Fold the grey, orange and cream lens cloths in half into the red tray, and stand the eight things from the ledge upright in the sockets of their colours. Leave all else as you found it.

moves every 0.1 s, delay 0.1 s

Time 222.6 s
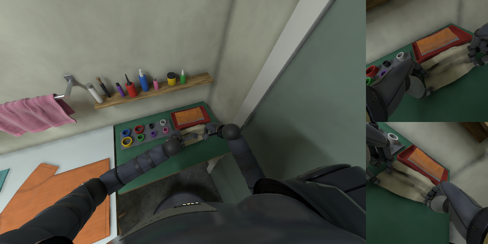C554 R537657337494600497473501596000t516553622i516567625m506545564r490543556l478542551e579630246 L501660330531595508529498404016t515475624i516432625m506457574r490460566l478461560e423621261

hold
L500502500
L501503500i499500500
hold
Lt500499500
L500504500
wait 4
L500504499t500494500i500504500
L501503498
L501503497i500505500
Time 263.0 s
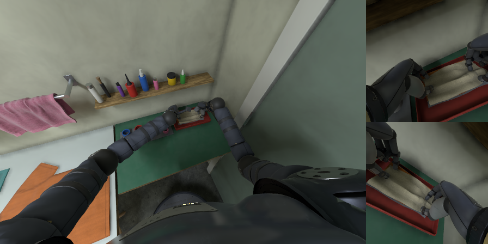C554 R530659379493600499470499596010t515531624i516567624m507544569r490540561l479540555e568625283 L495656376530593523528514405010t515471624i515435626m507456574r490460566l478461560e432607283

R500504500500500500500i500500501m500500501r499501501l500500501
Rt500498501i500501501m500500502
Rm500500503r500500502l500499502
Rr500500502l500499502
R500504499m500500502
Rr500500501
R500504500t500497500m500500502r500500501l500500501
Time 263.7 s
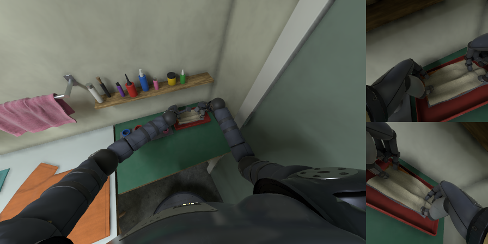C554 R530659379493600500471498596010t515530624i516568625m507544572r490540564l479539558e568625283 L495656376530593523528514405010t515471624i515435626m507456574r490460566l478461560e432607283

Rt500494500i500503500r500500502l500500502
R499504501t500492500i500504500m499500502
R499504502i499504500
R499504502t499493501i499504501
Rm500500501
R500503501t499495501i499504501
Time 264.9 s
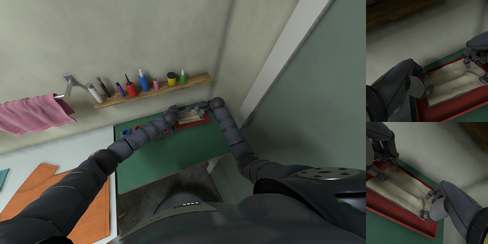C554 R529658380493600500470498596022t515521624i515572625m506543574r490541566l478539559e568625284 L495656376530593523528514405010t515471624i515435626m507456574r490460566l478461560e432607283

hold
hold
Rt500498500
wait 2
R500501500i500502501
R500498500t500502500i501498500m500500499
R500495500t500508499i501493499m500500497r500500498l501500498
R500492500i501492499r500500497
R501490499t500505499i500495499m500500497l501500497
R501490499t500495501i499505501m500500502r500500502l500500502
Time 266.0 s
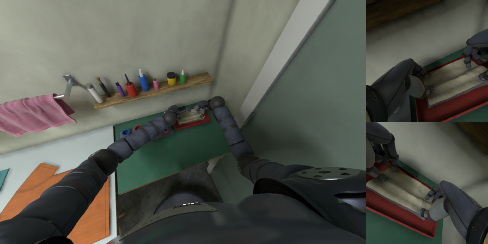C554 R529657380493600499471499596014t515527624i516567625m506543572r490541564l479539558e568624284 L495656376530593523528514405010t515471624i515435626m507456574r490460566l478461560e432607282

R502490500i499506501r500500502l500500502
R503491500r500500502
R503493500m500500501r500500501l500500501
R503495500
hold
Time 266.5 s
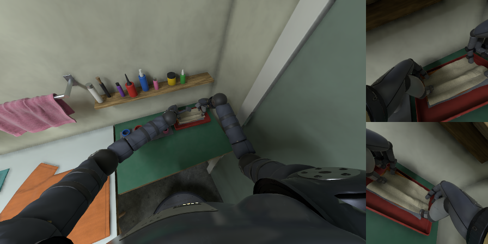C554 R530652380493600499471498596020t515522625i515572626m506543574r490540566l479539559e569624285 L495656376530593523528514405010t515471624i515435626m507456574r490460566l478461560e432607282

hold
hold
R500502500
R499503501
R499505502
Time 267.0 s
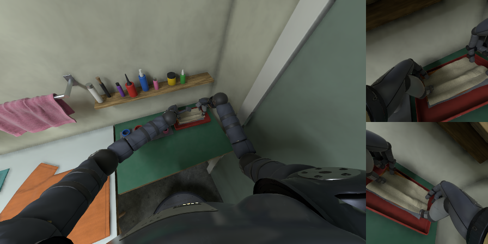C554 R531652380493600499471498596021t515522625i515572626m506543574r490540566l479539560e569624285 L495656376530593523528514405010t515471624i515435626m507456574r490460566l478461560e432607282

R499507503499500500500
R499508502
R499508502
R500508501
R500508500
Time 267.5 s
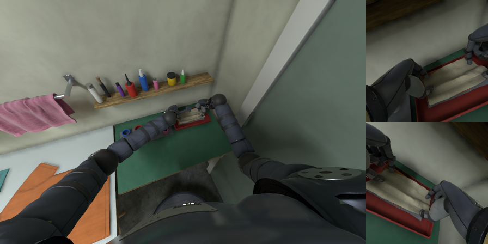C554 R531656381493600498470499596021t515522625i515572626m506543574r490540566l479539560e568624286 L495656376530593523528514405010t515471624i515435626m507456574r490460566l478461560e432607282

R500507500
R500505500
hold
hold
hold
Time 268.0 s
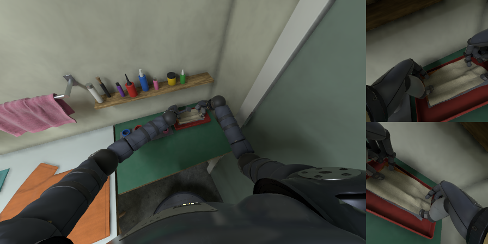C554 R531658382493600499470499596021t515522625i515572626m506543574r490540566l479539560e568624285 L495656376530593523528514405010t515471624i515435626m507456574r490460566l478461560e432607282

R500501500
R500502500
hold
R500502500t500500499
hold
Ri500500499
R500502499t500499500
R500503499
hold
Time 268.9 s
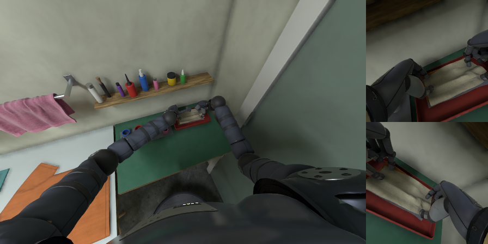C554 R531658382493600499470499596021t515522624i515572625m506543574r490540566l479539560e568624285 L495656376530593523528514405010t515471624i515435626m507456574r490460566l478461560e432607282

Rt500499501
hold
Ri499500501
hold
R500502500t500493500i499506501
R499502501t500489500i500509500
R499502502t500489500i500510500
R499502503t501492500i501509500
R499502503t500499500
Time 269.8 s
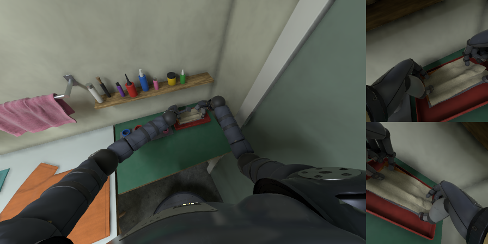C554 R530658382493600499471499596033t515513624i515578625m506543574r490540566l479539560e568624286 L495656376530593523528514405010t515471624i515435626m507456574r490460566l478461560e432607283

R499502502t500503500
R500502502
R500502502i500501500
R500503502
Ri499500500
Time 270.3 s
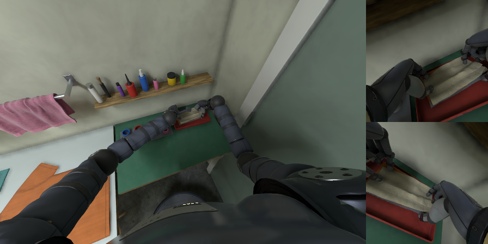C554 R530659383493600499471499596034t515514624i516581625m506543574r490540566l479539560e567623287 L495656376530593523528514405010t515471624i515435626m507456574r490460566l478461560e432607283

R500503500
hold
Ri500500501
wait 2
R500502500t500508500i500492500
R500499500t500502500i500497500
R501495500t500509499i501489498m500500499r500500499l500500499
R501492500500501500500t501517497i502481496m500500497r500500497l501500497
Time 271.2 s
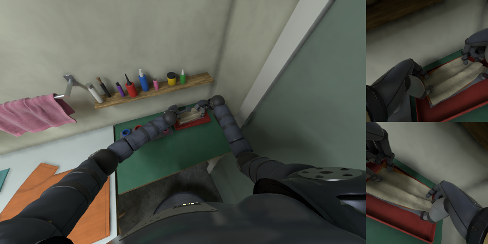C554 R530658383493600499470499596027t515518625i515577626m506543574r490540566l479539560e567623287 L495656376530593523528514405010t515471624i515435626m507456574r490460566l478461560e432607282

R500491500503501500500t502522495i503478495
R500491499505500501500t502519495i502483495m500500497r500500497l501501497
R500493499505500502500t501512497i501490497m500500497r500500497l501500497
R500495499505500502500t500504500i500497500m500500497l500500498
R499496499504500501500t500499501i499501501m500500497r500500497l500500498
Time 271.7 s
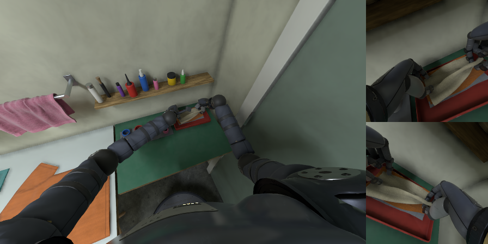C554 R530654383492600504471494596000t516538621i517555621m506543570r490540562l479540556e568624285 L495656376530593523528514405010t515471624i515435626m507456574r490460566l478461560e432607282

R500498499503500501500t500498501i499501501m500500497l500500498
R500499500t500497502i499502502m500500497r500501497l500501498
Rt500497502i499503502m500501498
Rm500501500r499501500l500501500
Rm500500502r499501502l500500502
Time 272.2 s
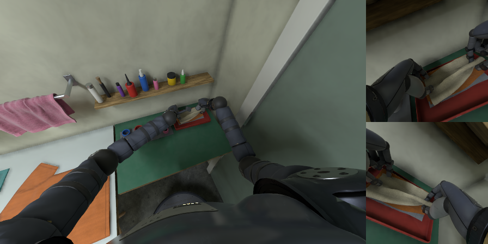C554 R530653383490599509471489595001t515535623i516558624m506544565r490541558l479540553e569625283 L495656376530593523528514405010t515471624i515435626m507456574r490460566l478461560e432607282

Rm500500504r500500503
Rt500499500r500500503l501499503
Ri500501500m500500504r500499503
R500500498i500501501l500499502
R500501496m500500503r500500502l500500502
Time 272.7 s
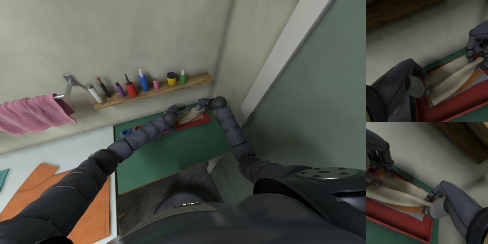C554 R530653383490599509471489595004t515533624i516560625m507544569r490541562l479540556e569625283 L495656376530593523528514405010t515471624i515435626m507456574r490460566l478461560e432607282

R501502494t500499500r500500502
R501502493501500500500
R501503492
R501504492t500496501i499504500m500500502r500500502l500500501
R501504493t500493501i499507500
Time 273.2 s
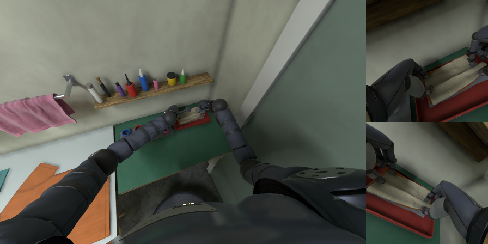C554 R530654380490599510471488595005t515532624i516561626m507544572r490541564l479540558e570626279 L495656376530593523528514405010t515471624i515435626m507456574r490460566l478461560e432607282

R500504494
Rt500496500i500504500l501499501
hold
Rt500500499
Rt500492500i500508500
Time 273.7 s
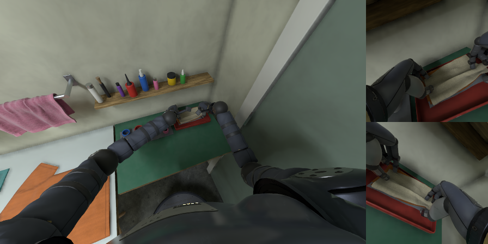C554 R530656378490599510471488595016t515525624i515568626m507544574r490540566l479539560e570627277 L495656376530593523528514405010t515471624i515435626m507456574r490460566l478461560e432607282

hold
hold
hold
Ri500501500
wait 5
R500501499
R501502497
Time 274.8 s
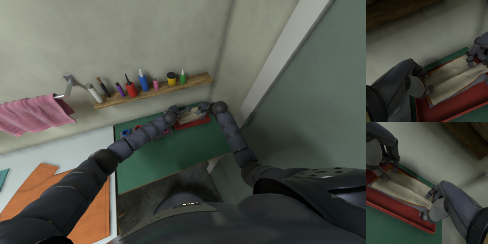C554 R530656378490599510471488595028t515517624i515576626m507544574r490540566l479539560e570627277 L495656376530593523528514405010t515471624i515435626m507456574r490460566l478461560e432607282

R501501496
R502498495
R501495497
R500492499
R500491500
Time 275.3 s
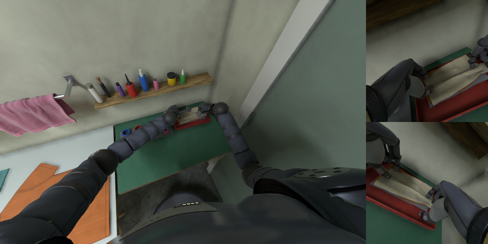C554 R531655376490599510471488595028t515517624i515576626m507544574r490540566l479539560e571627276 L495656376530593523528514405010t515471624i515435626m507456574r490460566l478461560e432607282

R500491501
R499491502
R499492503
R499494503
R500495503
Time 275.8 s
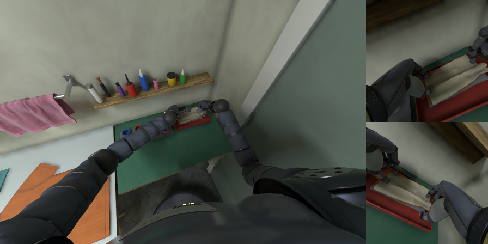C554 R530651377490599510471488595028t515517624i515576626m507544574r490540566l479539560e571627278 L495656376530593523528514405010t515471624i515435626m507456574r490460566l478461560e432607282

R500497502
R500499501
hold
hold
R498500501t500507500i500494500
R497500502t500502500i500497500
